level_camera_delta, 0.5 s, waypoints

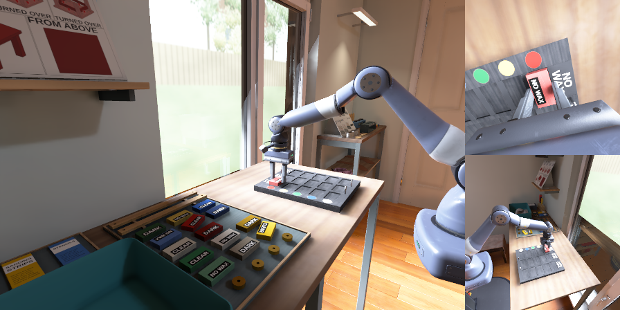R 183 348 979, 0 100 0, -79 0 61, 39. Base. Camera 395, 0 24 97, 100 1 0

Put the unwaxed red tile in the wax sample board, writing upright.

R501507500500500500491
